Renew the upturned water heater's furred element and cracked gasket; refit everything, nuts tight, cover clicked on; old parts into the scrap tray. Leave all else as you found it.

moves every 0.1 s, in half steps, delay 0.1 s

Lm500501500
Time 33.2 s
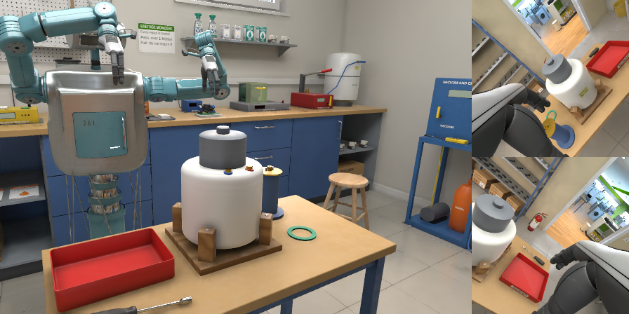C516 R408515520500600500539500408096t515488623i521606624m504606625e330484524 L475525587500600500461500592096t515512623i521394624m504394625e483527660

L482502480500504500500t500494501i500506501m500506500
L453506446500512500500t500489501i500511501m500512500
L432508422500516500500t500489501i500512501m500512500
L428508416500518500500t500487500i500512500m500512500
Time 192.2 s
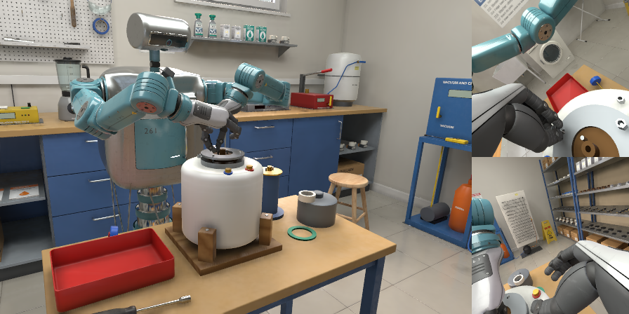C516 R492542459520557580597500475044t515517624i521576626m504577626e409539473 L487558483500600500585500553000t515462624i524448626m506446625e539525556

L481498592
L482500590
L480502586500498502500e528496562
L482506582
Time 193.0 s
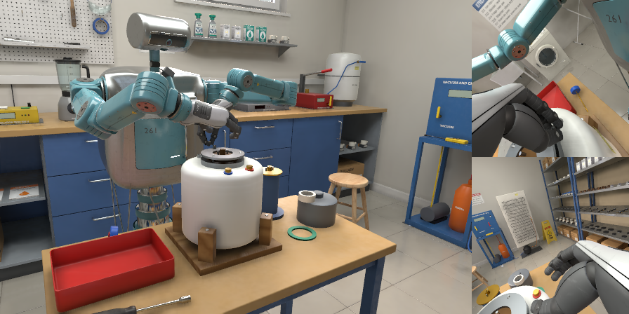C516 R492542460520557579597500475044t515517624i521576626m504577626e409539473 L481562514500600499584501554000t515462624i524448626m506446625e550527577

L500534500
L500518500
Lm500503499
L500502500t500494498i499504498m500502499
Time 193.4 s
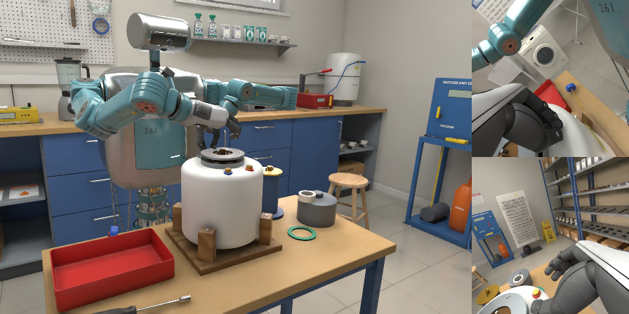C516 R492542460520557579597500475044t515517624i521576626m504577626e409539473 L481570514499600500584500554000t515462624i524448626m506446625e550531578

Lt500498500i500501500m500501500
Lt500501500i500499500m500500499
Lt500501500i500498500m500499500
Lt500502500i500497500m500498500
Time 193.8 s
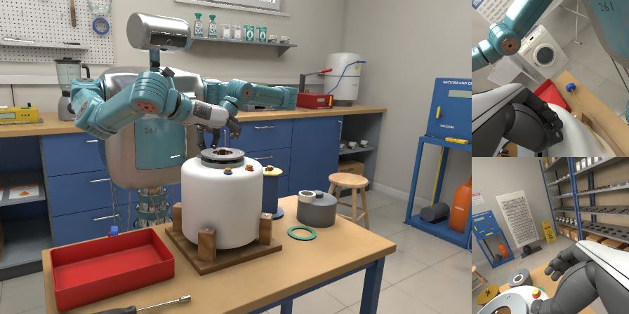C516 R492542460520557579597500475044t515517624i521576626m504577626e409539473 L481570514499600500584500554001t515463624i524448626m506446625e550531578

Lt500502500i500497500m500497500
Lt500506500i500492500m500493500
Lt500509500i500485500m500488500
Li499484499m500491500
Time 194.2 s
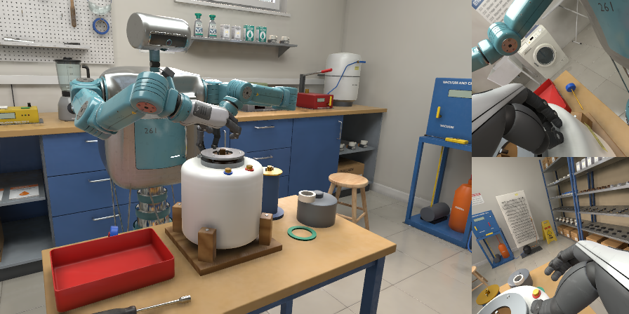C516 R492542460520557579597500475044t515517624i521576626m504577626e409539473 L481570514500600500584500554007t515466624i524445626m506442625e550531578

Lt500507500i499487498m500495500
Lt501505500i500496499
Li501503500
Li501505501
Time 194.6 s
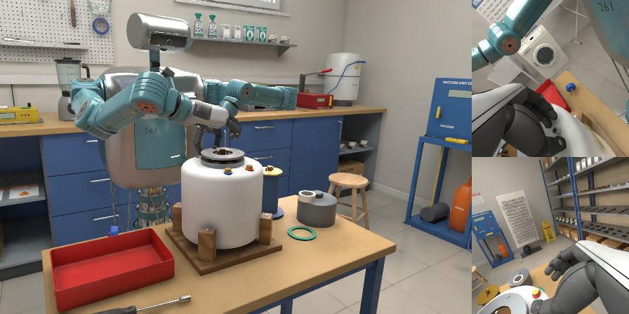C516 R492542459520557579597500475044t515517624i521576626m504577626e409539473 L481570514500600500584500554028t515474624i523429624m506434625e550531578

hold
hold
hold
hold
hold
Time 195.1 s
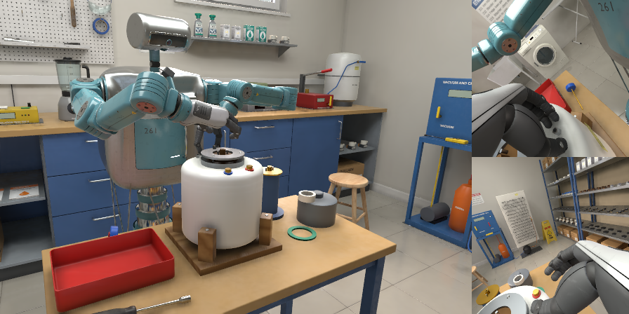C516 R492542460520557579597500475044t515517624i521576626m504577626e409539473 L481570514500600500584500554027t515476624i524434625m506434625e550531578

Lt499500501
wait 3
Lt499500500
L500498498
L500492498
L500476500t500499499
L500464500t500497499
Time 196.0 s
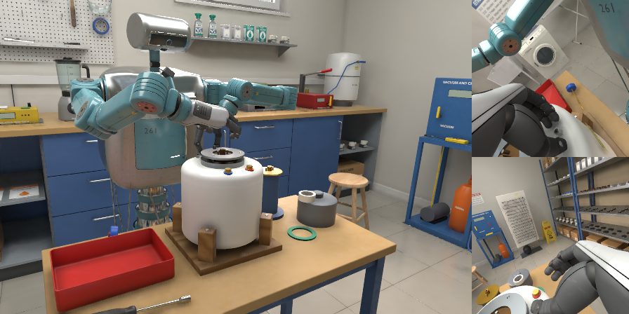C516 R492542459520557580597500475044t515517624i521576626m504577626e409539473 L481568514500600500584500554026t515475625i524434625m506434625e550531577

L500472500
Lt500498500
hold
hold
L500474500
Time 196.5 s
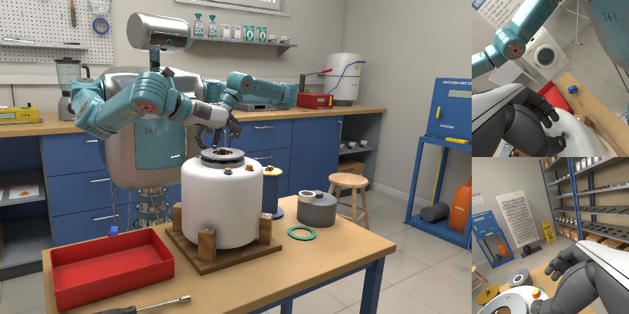C516 R492542459520557579597500475044t515517624i521576626m504577626e409539473 L481564514500600500584500554024t515472624i524434625m506434625e550528577

L500454498500506500500t500498500i500502500m500502500e497472492
L503462486500536498500t500497500i500504500m500504500
L505486471500570498500t500499500i499500500m500501500
L507498463500588500500t501495499i499501500m500502499
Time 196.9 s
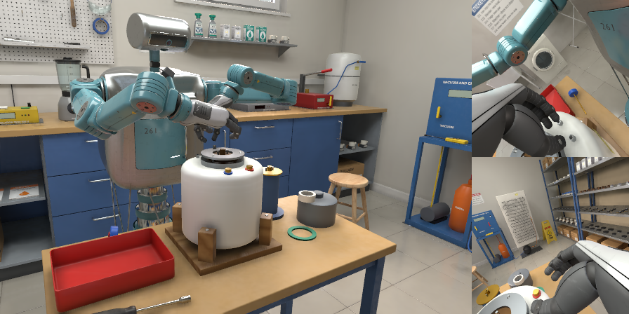C516 R492542460520557579597500475044t515517624i521576626m504577626e409539473 L481557513500600500589500545021t515471624i524435625m506435625e549525574

L507500463500590500500t500501500i500499500m501500500
L505500463500590500500t500497500i500502500m500502500
L505500463500588500500t500494498i500504499m500504499e438494414
L505506469500574500500t501492498
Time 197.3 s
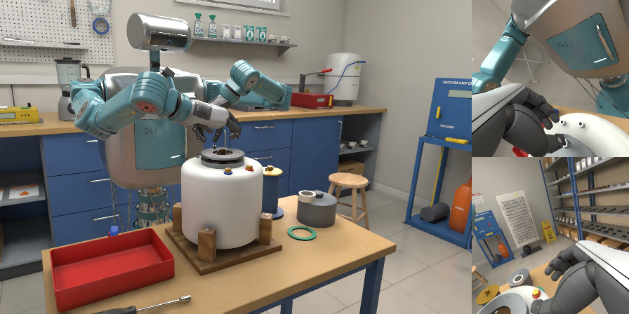C516 R492542460520557579597500475044t515517624i521576626m504577626e409539473 L482557505500600500598500482018t515469624i524436625m506437625e539529556

L504512478498556498500t500501500i500499500m500499500
L503524488498530498500t500500501i500499500m500500501
L502528496500510498500t499505502i500499501m500498501
L502520500t500501500i500499500m500501500
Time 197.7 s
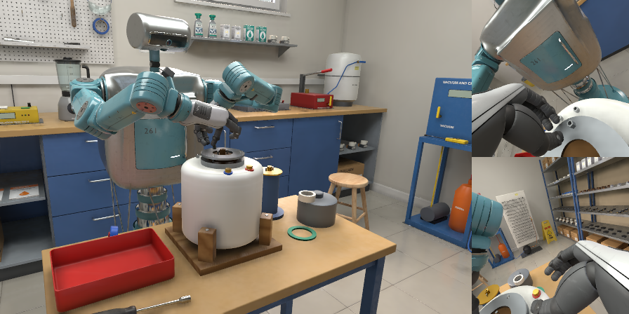C516 R492542459520557579597500475044t515517624i521576626m504577626e409539473 L482559501499600500583500444012t515465623i523438625m506438625e529529545

Lt500503501i500500501m500499501
Lm500499500
hold
hold
L495502531i501500500
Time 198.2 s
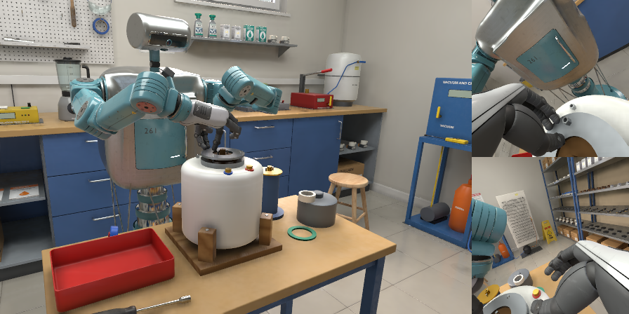C516 R492542460520557579597500475044t515517624i521576626m504577626e409539473 L483562501500600500583500444016t515469625i523438625m506438625e529530545

L496502559
L523502556e540504544
L549500531t505490498e532498537
L545498490t511486498e505494506
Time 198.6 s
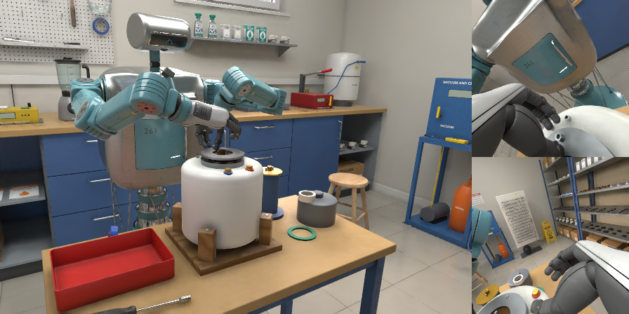C516 R492543459520557580597500475044t515517624i521576626m504577626e409539473 L484562508500600499583499444027t505479625i524438625m506437625e535531551

L520498458t512484498i499500500
L483500453t512488498m500505499
L455502468t506496499
L457502508t501503501m499512497
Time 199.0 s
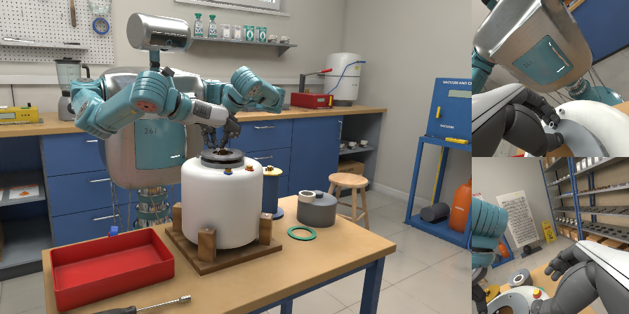C516 R492542460520557579597500475044t515517624i521576626m504577626e409539473 L488562504500600501582501443018t515465623i524436626m507428628e532530548

L480502546t499505502m499511497
L521500550m500503499
L553500529t503501500m500499500e530498537
L551502491t508496500m500497501e507492507
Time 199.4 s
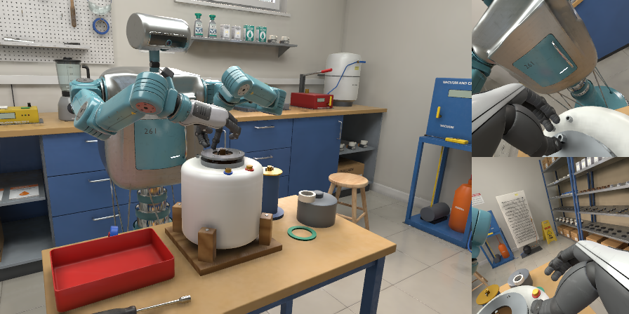C516 R492542459520557580597500475044t515517624i521576626m504577626e409539473 L483562508500600499582499443018t505472624i523438625m506441625e534531550

L522502454t507497500
L477500448t503499500
L448502463t502500500
L453504509t499500500m499506498
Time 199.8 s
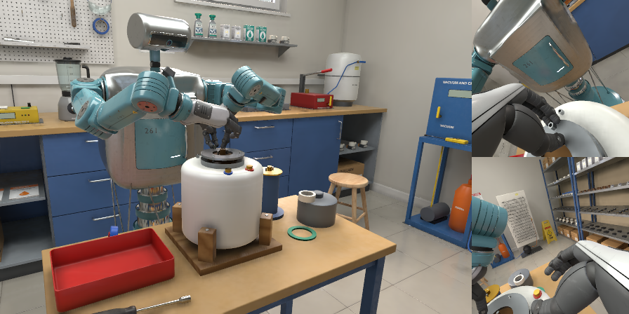C516 R492542460520557579597500475044t515517624i521576626m504577626e409539473 L488561504500600501582500443019t516468624i524436626m507433627e532530548

L478500548
L521500552m500500499e536504543
L551502529m500499500e532498537
L547500489t508492499
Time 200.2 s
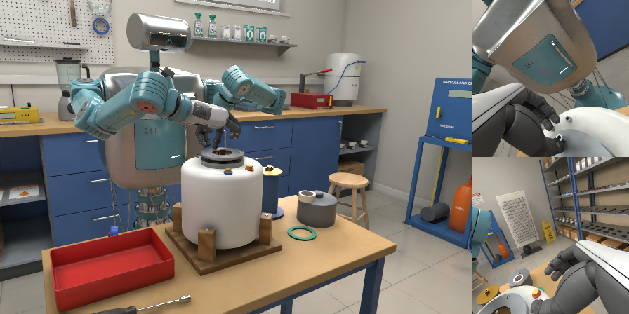C516 R492542459520557580597500475044t515517624i521576626m504577626e409539473 L484562508500600499583499444022t508475625i523438625m506439625e535531550

L522500452t505495499
L477500448t503498500
L448502465t500501500m499508498
L453502509
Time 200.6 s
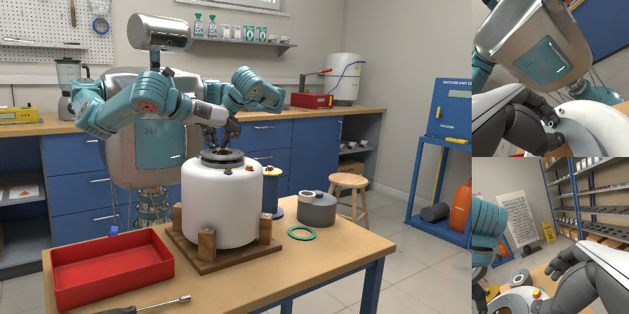C516 R492542460520557579597500475044t515517624i521576626m504577626e409539473 L488561503500600501582500443017t516467624i524436626m507433626e532530548

L478500548e525504528
L523500552m500500501e538502545
L553500529m500499500
L549500489t508494500
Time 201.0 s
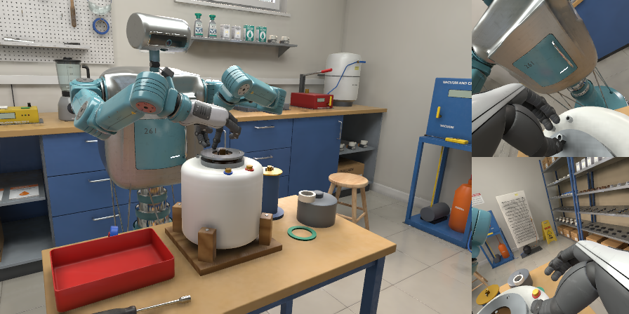C516 R492542459520557580597500475044t515517624i521576626m504577626e409539473 L484562508500600499583499444021t507474624i523438625m506438625e535530550

L522500452t505496500
L477500448t501499500
L448502465m499508498
L453502509t499501500m499506499e498498498
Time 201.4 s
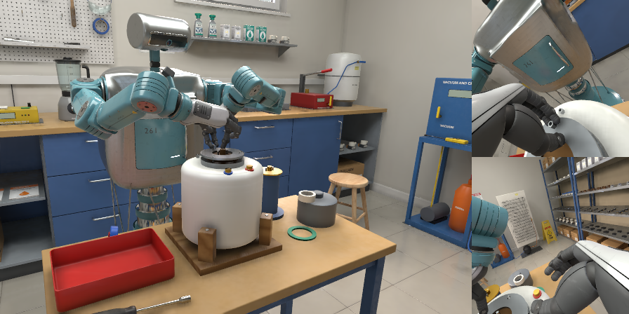C516 R492542460520557579597500475044t515517624i521576626m504577626e409539473 L488561503500600501582500443018t516468624i524436626m507433626e532530548

L478500548m500502500
L521498554
L549498533t505490499
L545500488t509489499m500499500
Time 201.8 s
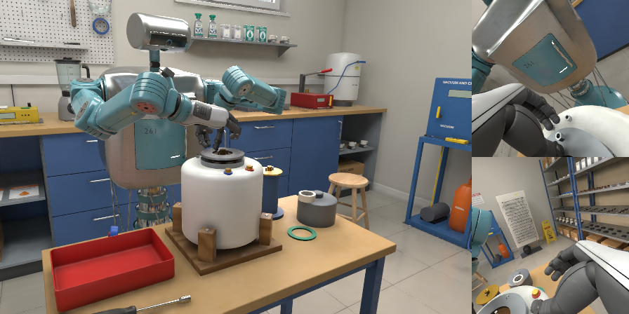C516 R492542459520557580597500475044t515517624i521576626m504577626e409539473 L484562508500600500582499443024t508477625i523438625m506438625e535531550

L519500450t503496499e477482472
L477500448t501500500e466472461
L451502467t499502500m499508498e471480469
L453502509e498494498
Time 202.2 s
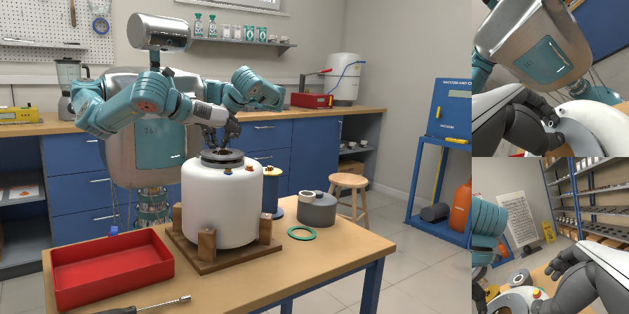C516 R492542460520557579597500475044t515517624i521576626m504577626e409539473 L488561503500600501582500443018t516467624i525436626m507433626e532528548

L478500548
L523498552m500499500
L553500529m500499500
L547500489t509493500
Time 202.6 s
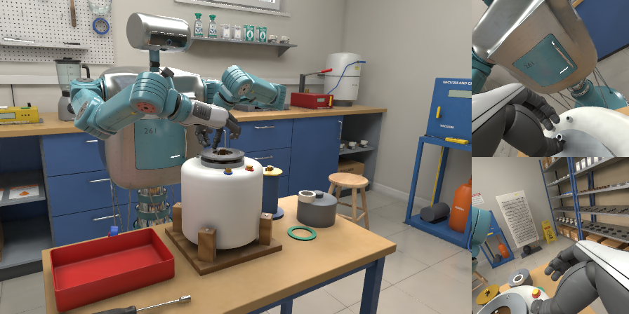C516 R492542459520557580597500475044t515517624i521576626m504577626e409539473 L484561508500600499583499444021t507474625i523438625m506438625e535528551

L520500452t503497500
L477500448
L451502467m499508498e469492465
L453500509e498496496
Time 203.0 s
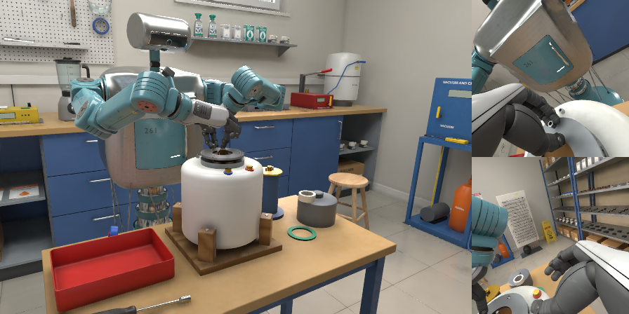C516 R492542460520557579597500475044t515517624i521576626m504577626e409539473 L488561503500600501582500443019t516468625i525436626m507433626e532528548

L478500548e525502526
L521498552m499500500e536504541
L551500529m500499500e530502537
L547500489t509493499
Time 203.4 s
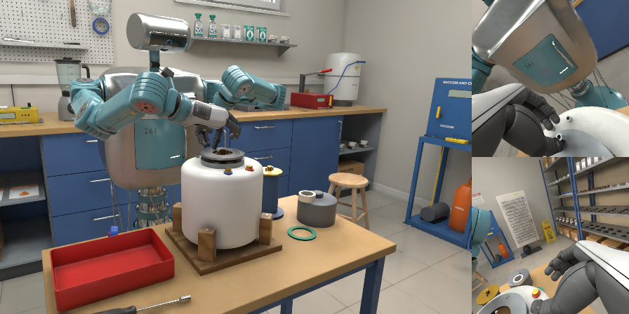C516 R492542459520557580597500475044t515517624i521576626m504577626e409539473 L484561508500600499583499444021t507474625i523438625m506438625e535528551

L522500452t503497499
L477500448t500499500
L451502467m499508498
L453500509t499501500m499506498
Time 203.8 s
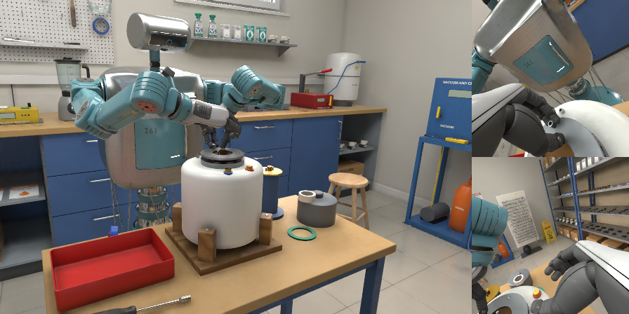C516 R492542460520557579597500475044t515517624i521576626m504577626e409539473 L488561503500600501582500443019t516468624i525436626m507433626e533528548

L478500548m500502500e525502528
L521500552e538500545
L553500529
L547500489t508493500m500499500
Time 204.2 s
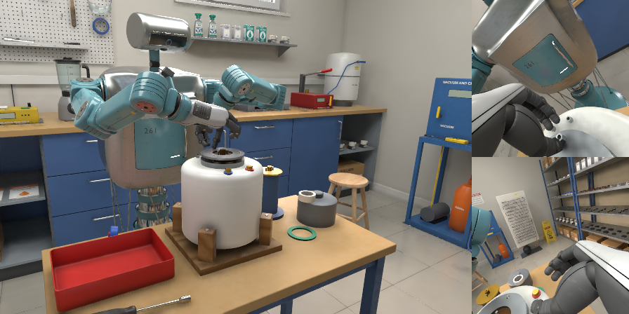C516 R492542459520557580597500475044t515517624i521576626m504577626e409538473 L484561508501600499583499444021t508474625i523438625m506438625e535528551

L519500450t503497500
L477500448t501499500
L451500467m498508498
L451500509i499500500m499508498e498498496
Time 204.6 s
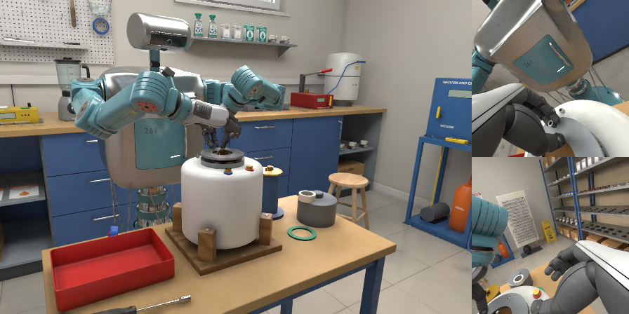C516 R492542460520557579597500475044t515517624i521576626m504577626e409539473 L488561503501600501582500443018t515468624i525438625m507432627e532528548

L472500543m500503499e525500528
L521500550m500501500e536502541
L553500531m500499500
L547500489t508493499
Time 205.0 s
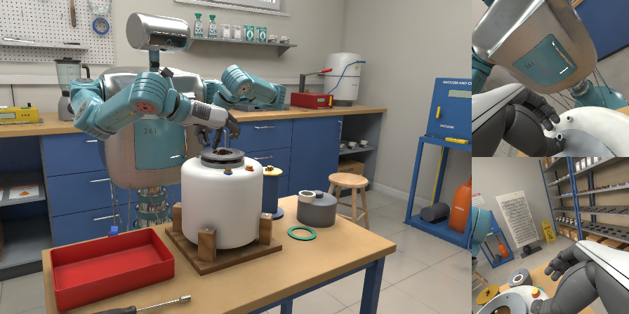C516 R491542459520557580597500475044t515517624i521576626m504577626e409539473 L484561508501600499583499444022t509475625i524438626m506439625e535528551

L519498450t502497500
L477500448t500499500
L450500461
L456500478m500507498
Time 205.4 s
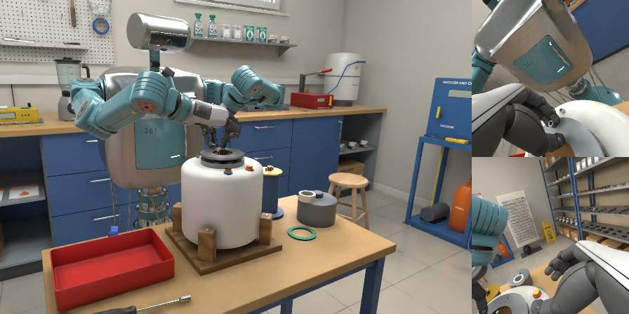C516 R492542460520557579597500475044t515517624i521576626m504577626e409539473 L488561503501600501582500443018t516468624i525438625m506432627e533528548

Lm500502499
hold
L502500502m500499500
hold
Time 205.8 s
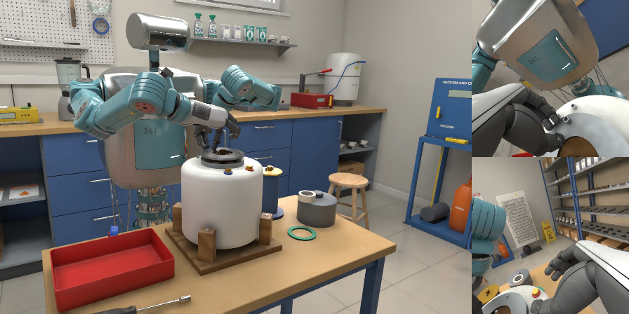C516 R492542459520557580597500475044t515517624i521576626m504577626e409539473 L483561500500600500583500444015t515468624i524438626m506439625e529528545

L503500510e511496511
L517500531e527498528
L523500534500482500500e541502546
L518500518500448500500e546504556
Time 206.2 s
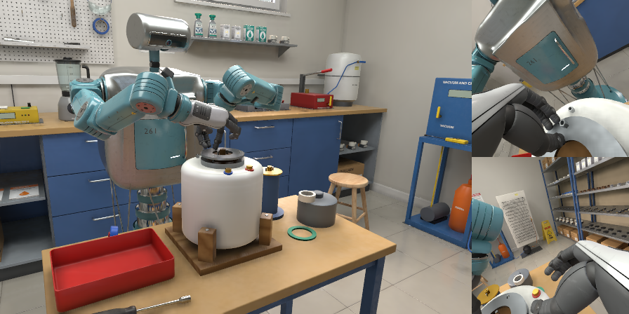C516 R492542459520557580597500475044t515517624i521576626m504577626e409539473 L484561503500600500583500444016t515468624i524438626m506438625e532527548

L508500503500442500500t500495500i500505500m500504501e537502549
L504500498500466502500
Lt500495500i500506500m500505500
Lt500495500i500506500m500500499
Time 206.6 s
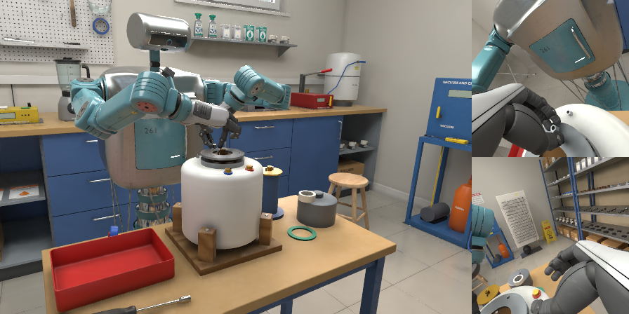C516 R492542460520557579597500475044t515517624i521576626m504577626e409539473 L487561505500600500596500472010t515465624i524441626m506440626e539528556

L500500500t500495500i500501500
hold
Lt500496500i500501499
Lt500497499i499506499m500502500
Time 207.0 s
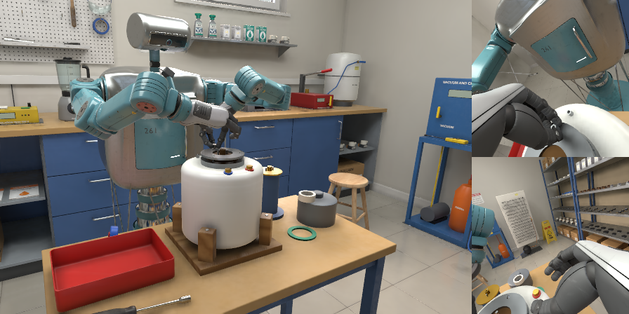C516 R492542459520557580597500475044t515517624i521576626m504577626e409539473 L487561505500600500596500472004t515460625i524443626m506440625e539528556

Lt500496498m500503499
Lt500495498i499507499m500504500
L500500500500484500500t501494498i499506498m500503499
L500500500500452500500t501493498
L500498502500436500500
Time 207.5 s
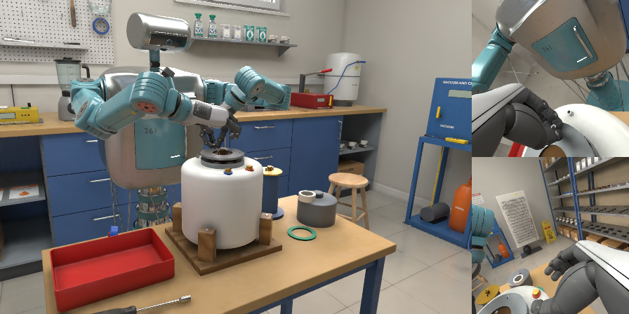C516 R492542460520557579597500475044t515517624i521576626m504577626e409539473 L487561505500600500596500473002t515460624i524446626m506442625e540528557

L500496502500440500500t501492497m500502499
L500490500500458500500m500503499e517484535
L500482498t503491498m500504499
L498480498t503491497i499505498m500505498
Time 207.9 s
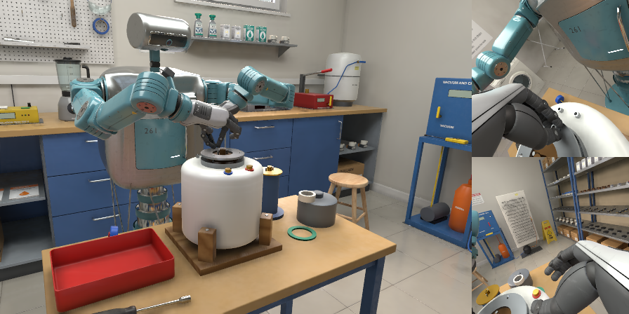C516 R492542460520557580597500475044t515517624i521576626m504577626e409539473 L487561506500600500599500516000t514460624i524447625m506441625e545527566

L498490498500500500500i499504499
Lt501496498i499504499
Lt501495499i498505499
hold
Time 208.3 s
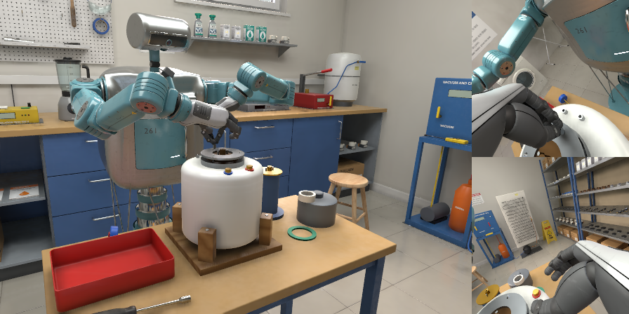C516 R492542459520557579597500475044t515517624i521576626m504577626e409539473 L487558505500600500598500518000t515455623i524448625m506445624e545525566

hold
Lt501500499i500500499m500499500
Lt501508500i500493499m500495501
Lt501513501i502487501m500492502
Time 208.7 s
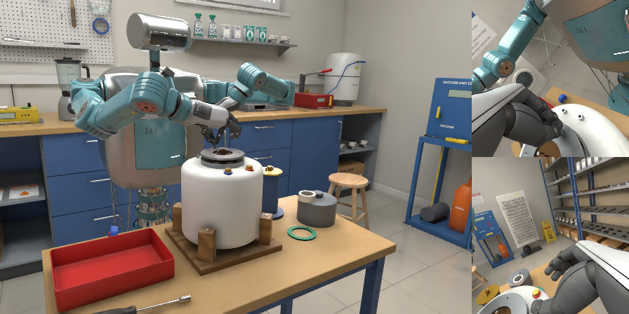C516 R492542459520557579597500475044t515517624i521576626m504577626e409539473 L487558506500600500598500518000t515456623i524448625m506445624e545525566

Lt500513501i501489500m500493501
Li500493501
Lt500504500i499498499
Li499500500
